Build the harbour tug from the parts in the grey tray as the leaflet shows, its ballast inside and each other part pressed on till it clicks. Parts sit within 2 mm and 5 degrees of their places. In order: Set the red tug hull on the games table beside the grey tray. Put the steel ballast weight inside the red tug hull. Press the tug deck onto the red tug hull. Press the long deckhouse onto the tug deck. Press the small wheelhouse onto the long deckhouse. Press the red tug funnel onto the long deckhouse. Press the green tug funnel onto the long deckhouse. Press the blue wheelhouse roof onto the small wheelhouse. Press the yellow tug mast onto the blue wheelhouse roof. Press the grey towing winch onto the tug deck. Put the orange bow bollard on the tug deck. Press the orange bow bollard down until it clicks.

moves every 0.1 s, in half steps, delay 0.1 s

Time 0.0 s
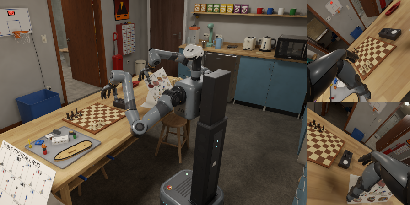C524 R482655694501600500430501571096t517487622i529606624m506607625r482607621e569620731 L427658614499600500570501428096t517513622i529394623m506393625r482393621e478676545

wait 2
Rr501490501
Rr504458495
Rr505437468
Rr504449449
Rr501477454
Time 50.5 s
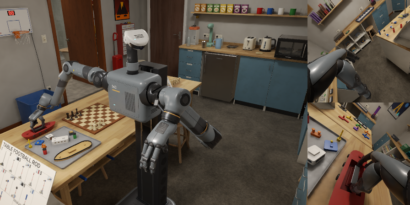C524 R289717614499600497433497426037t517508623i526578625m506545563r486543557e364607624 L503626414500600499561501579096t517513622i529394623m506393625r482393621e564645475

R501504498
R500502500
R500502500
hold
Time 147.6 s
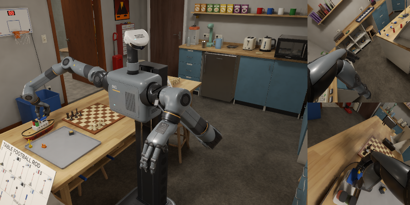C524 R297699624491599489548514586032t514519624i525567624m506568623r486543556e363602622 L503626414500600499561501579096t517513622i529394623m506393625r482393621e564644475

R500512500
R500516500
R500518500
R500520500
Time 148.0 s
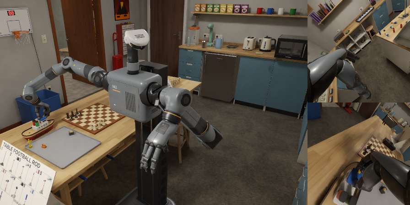C524 R297699624491599488548515586032t514519624i525567624m506568623r486543556e363603622 L503626414500600499561501579096t517513622i529394623m506393625r482393621e564645475

R498524499
R498528499
R500532500
R500536500
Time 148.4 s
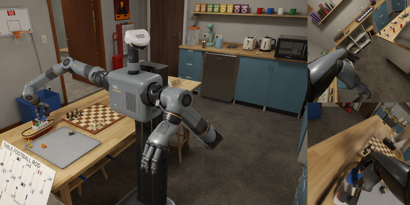C524 R297700624490599488548516586032t514519624i525566624m506568623r486543556e363603622 L504627414499600499561501579096t517513622i529394623m506393625r482393621e564645475

R498538499
R498542499
hold
hold
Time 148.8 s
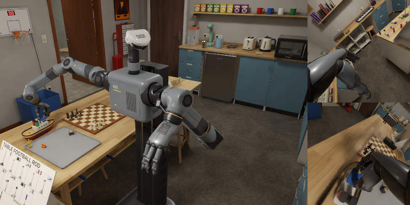C524 R297700624489599487548517586032t513519624i525566624m506568623r486543556e363603622 L504627414499600499561501579096t517513622i529394623m506393625r482393621e564645475

hold
R499532497
R499526497
R498518499
R498510499
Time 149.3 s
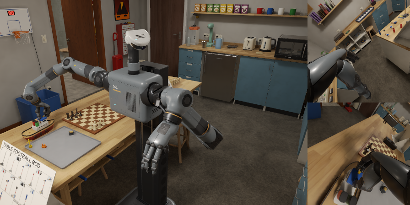C524 R297700624490599487548516586032t514519624i525566624m506568623r486543556e363603622 L504627414500600499561501579096t517513622i529394623m506393625r482393621e564645475

R499504497
R501500498
R500496500
R500494500
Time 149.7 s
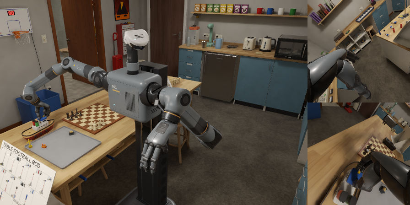C524 R297699624491599488548515586032t514519624i525567624m506568624r486543556e363602622 L503626415500600499561501579096t517513622i529394623m506393625r482393621e564645475

R500494500503500499500
hold
R502496501 L501502498
hold
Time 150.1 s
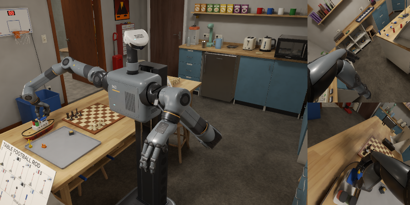C524 R297699624492599489548514586032t514519624i525567624m506568624r486543556e363602622 L503626414500600499561501579096t517513622i529394623m506393625r482393621e564644475

L500500500
hold
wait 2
R500502500t503523495i499491498m500490497
R500504500t501500500i500499500m500499500
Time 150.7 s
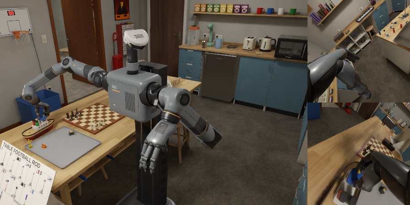C524 R297699624492599489548514586032t514519624i525567624m506568624r486543556e363602622 L502626414500600499561501579096t517513622i529394623m506393625r482393621e564644475

Rt500499500i500501500m500501500 L502502501
R501502498t500498500i500501500m500501500
Rt500498500i500502500m500502500
Rt500497500i500503500m500502500 L500500500
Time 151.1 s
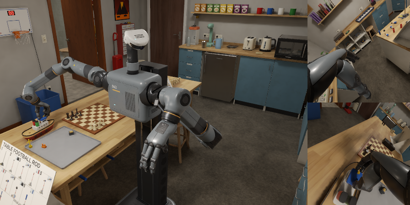C524 R297699625491599489548514586036t514518623i526569625m506570624r486543556e363602622 L503626415500600499561501579096t517513622i529394623m506393625r482393621e564645475

Rt502492500i501509500m500509500r500498504
Rt503488500i501512500m500512500r500497506
Rt503489500m500509500r500498507
Rt503494500r500499506
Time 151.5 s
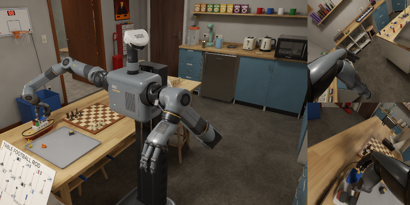C524 R297699624492599489548514586057t516508624i527580625m506582625r487540562e363603622 L503626415500600499561501579096t517513622i529394623m506393625r482393621e564645475

Rt501501500r500500504
Rt500504500r500500503
Rt499505500
hold
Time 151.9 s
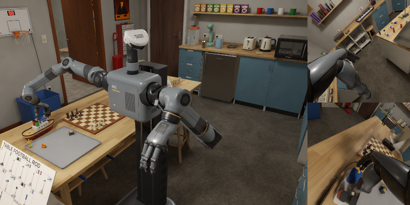C524 R297699624492599489548514587056t517510623i527582625m506582624r487540566e363603622 L503626415500600499561501579096t517513622i529394623m506393625r482393621e564645475

hold
R500476500
R501450496500496500500t500501500i500497500m500497500 L498500499
R500440474504478501500t500499500i499492500m500492500
R501444449506460502500t500499500i499488500m500488500
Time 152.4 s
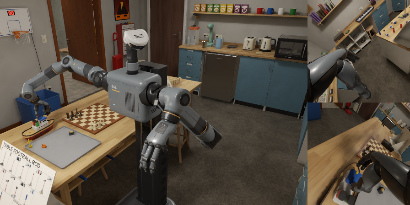C524 R297693624492599489545513588053t517511623i527580625m506581625r487540567e365597622 L502626415500600499561501579096t517513622i529394623m506393625r482393621e564644475

R499460431507448503500t500506500i500499500m500499500 L503500499
R498478424508444501500t501521497i500495499m500495498r500500498
R498490424508442501500t500504500i500497500m500496500r500500501
R497494426508442501500t500503500m500496500r500500501
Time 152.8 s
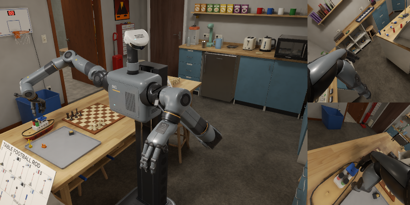C524 R297685608494599492507508599034t517523623i526572624m506573624r487540566e366591622 L503626414500600499561501579096t517513622i529394623m506393625r482393621e564645475

R499498426506442500500t500500501m500498501r500500501
R502500425506444500500t501515498i500494499m500495499r500500498
R502502425506444500500t500501500i500499500m500499500r500500499
R500506425506442500500t500503500i500498500m500498500
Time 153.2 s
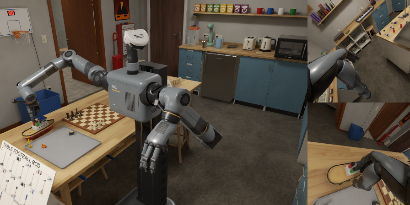C524 R297685592496600495464503593023t517528623i525567624m506568624r487540566e366592622 L503626414500600499561501579096t517513622i529394623m506393625r482393621e564645475

R499512426505442498500t499495501i500503501m500502501r500500501
R499520426505442498500
R501536427504444500500i500502500
R501550432503448499500t500499500m500501500
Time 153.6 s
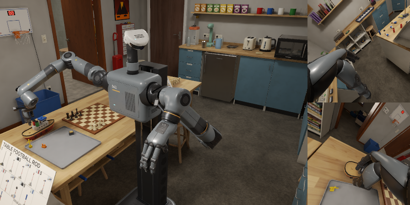C524 R296688576499600499427500568028t517524623i526569625m506569625r487540566e363597620 L503626414500600499561501579096t517513622i529394623m506393625r482393621e564645475

R500560451503462499500
R500564472501478498500
R500554489500490500500
R501538498e492514488
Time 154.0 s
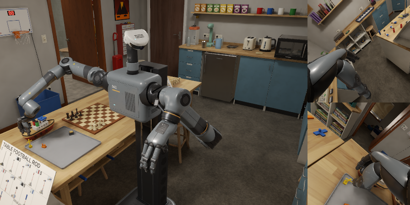C524 R297701567501600500412500548029t517524623i526570625m506569625r487540567e360605617 L503626414500600499561501579096t517513622i529394623m506393625r482393621e564645475

R502520501e495504491
R500504500e500502500
R501500503500500500500
R500498500
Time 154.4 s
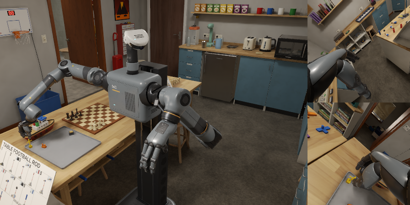C524 R297705567500600500412500548029t517524623i526570625m506570625r487540567e359606616 L503626414500600499561501579096t517513622i529394623m506393625r482393621e564645475

hold
hold
hold
R500512504
R502526507500498500500
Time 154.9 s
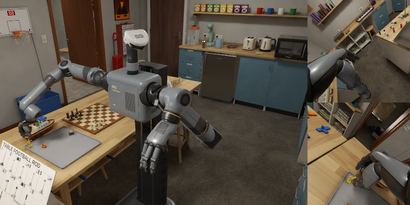C524 R297705567500600500412500548029t517524623i526570625m506570625r487540567e359606616 L503626414500600499561501579096t517513622i529394623m506393625r482393621e564645475

R502534505
R501534503
R501534503
R502534501
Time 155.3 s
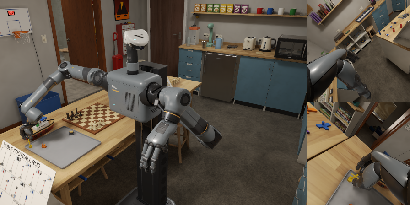C524 R297712568500600500412500547029t517524623i526570625m506570625r487540567e358611615 L503626414500600499561501579096t517513622i529394623m506393625r482393621e564645475

R500532500
R500532500
R500528500
R502524501t500502500i500497500m500497500
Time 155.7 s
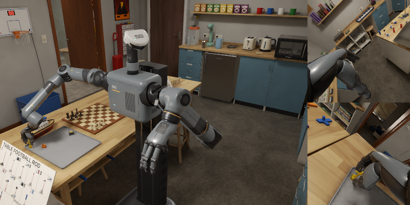C524 R297719568500600500412500547029t517524623i526570625m506570625r487540567e357615614 L503626414500600499561501579096t517513622i529394623m506393625r482393621e564645475

R500518500500500500500t500505500i500495500m500495500
R500514500m500495500
R500508500t500504500i500495500m500495500
Rt500503500i500495500m500495500
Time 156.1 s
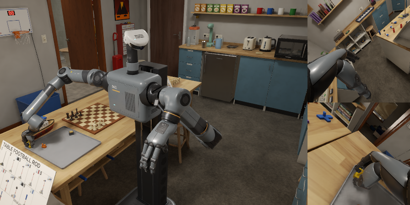C524 R297723568500600500412500547020t517528623i525565625m506565625r487540567e357617613 L503626414500600499561501579096t517513622i529394623m506393625r482393621e564645475

Rt500503500i500495500m500495500
Rt500504500i500495500m500495500
Rt500499500m500494500
Rt501509497i500495498m500496497r500500499
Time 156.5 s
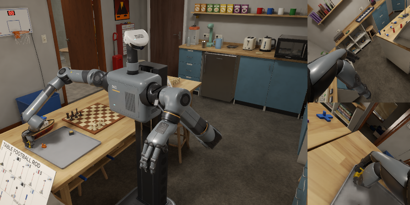C524 R297723568500600500412500547013t517530624i525560625m506560625r487540567e357617613 L503626414500600499561501579096t517513622i529394623m506393625r482393621e564645475

Rt502521493i499491496m500492495r500500497
Rt503530489i499488495m500489494
Rt503527489r500500497
Rt504527489i499486495m500488494r500500497
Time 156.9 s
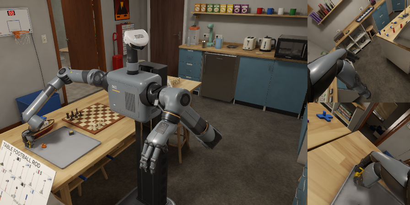C524 R297723568500600500412500547010t516532623i525559624m506559624r487540564e357618613 L503626414500600499561501579096t517513622i529394623m506393625r482393621e564645475

Rt504526490m500487494r500500497
Rt504525490r500500497
hold
Rr500501497
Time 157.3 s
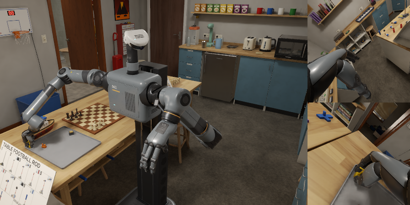C524 R297723568500600500412500547010t516533623i525560625m506559624r487540560e357618613 L503626414500600499561501579096t517513622i529394623m506393625r482393621e564645475

R500496500
R500474500
R500448500r500501499
R500424500
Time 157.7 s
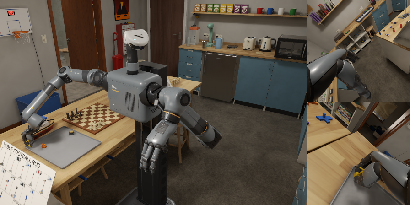C524 R297717568500600500412500547010t516533623i525560625m506559624r487541558e358614614 L503626414500600499561501579096t517513622i529394623m506393625r482393621e564645475

R499406502
R500396506500506500500
R500398515500514500500
R499408536499530497500
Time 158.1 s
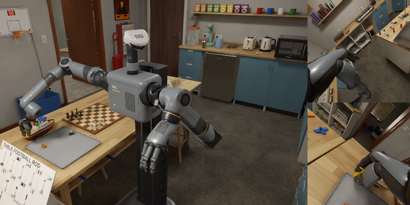C524 R297696570499600500414499551010t516533623i525560625m506559624r487542557e362600619 L503626414500600499561501579096t517513622i529394623m506393625r482393621e564645475

R496424552499546497500
R496446565500554500500
R496466569500558500500
R496482569501560498500
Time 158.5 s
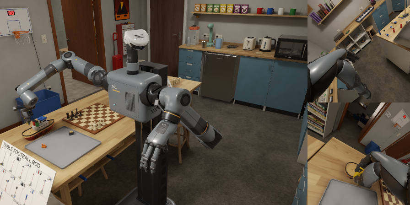C524 R297683583500600499439500580010t516533623i525560625m506559624r487542557e365593621 L503626414500600499561501579096t517513622i529394623m506393625r482393621e564645475

R495492571501560498500
R498498570500558500500
R498500570500558500500
R498502570501558498500
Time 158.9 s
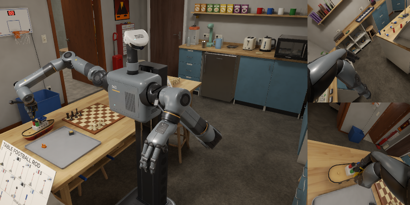C524 R296682598500600499480501598010t516533623i525560625m506559624r487542557e364594621 L503626414500600499561501579096t517513622i529394623m506393625r482393621e564645475

R498504570501558498500
R498508570502558501500
R498514570502556501500
R498524564500550500500
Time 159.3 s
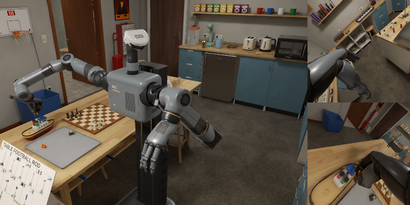C524 R296684613500600500524500597010t516533623i525560625m506559624r487542557e363599620 L503626414500600499561501579096t517513622i529394623m506393625r482393621e564645475

R498532553500544500500
R499534534500528500500
R499530514500512500500
R501518503
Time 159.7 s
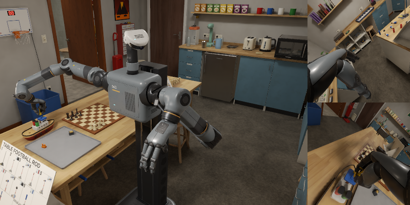C524 R295691621501600500545500589010t516533623i525560625m506559624r487542557e361606619 L503626415500600499561501579096t517513622i529394623m506393625r482393621e564645475

hold
hold
R500500500
hold
hold
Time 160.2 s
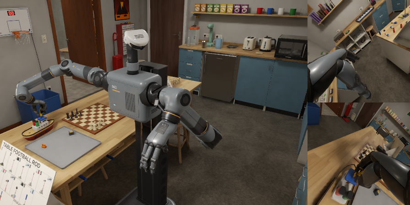C524 R296692621500600500545500589010t516533623i525560625m506559624r487542557e361606619 L503626414500600499561501579096t517513622i529394623m506393625r482393621e564645475

hold
hold
R498508499504504500500
R496518499507508498500
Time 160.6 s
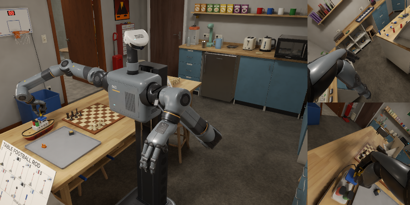C524 R295692621500600501546499589010t516533623i525560625m506559624r487542557e360607618 L503626414500600499561501579096t517513622i529394623m506393625r482393621e564645475

R496518499505506498500
R498512499
R502506501
R502504501
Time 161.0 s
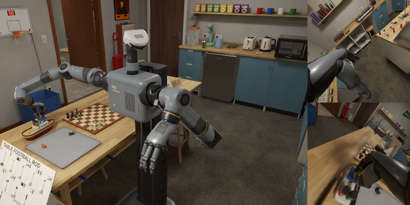C524 R295695621502600503548496587010t516533623i525560625m506559624r487542557e359611617 L503626414500600499561501579096t517513622i529394623m506393625r482393621e564645475

R502506501
R500508500
R498508499t504519494i499488496m500490496r500501499
R497508501t504517494i499489496m500491496
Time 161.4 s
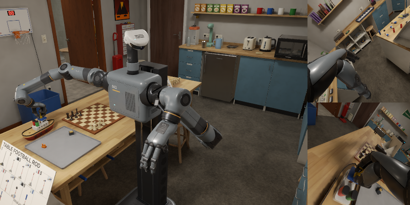C524 R295697621502600503549496587010t516533623i525560625m506559625r487542557e359611616 L503626414500600499561501579096t517513622i529394623m506393625r482393621e564645475

Rt504519494
Rt504522492i499487495m500489495
Rt504525490i499486494m500488494
Rt505526490i499485494m500487494
hold
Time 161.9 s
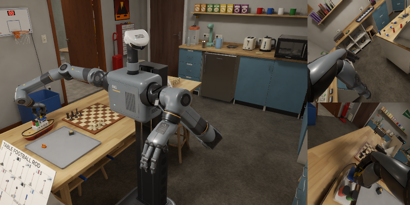C524 R295697621501600503549496587010t517532623i525559624m506558624r486543556e359612616 L503626414500600499561501579096t517513622i529394623m506393625r482393621e564645475

R500504500
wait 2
R498506499t505530487i499483493m500486493
R498508499t506535483i498481492m500484491
R500510500m500483491
R500512500t506535483i498480491
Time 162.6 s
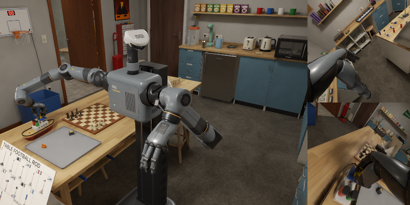C524 R295697621501600503549496587009t517533623i525559624m506558624r486543556e359612616 L503626414500600499561501579096t517513622i529394623m506393625r482393621e564645475

R498514499
R498518499
R500522500
R497524501
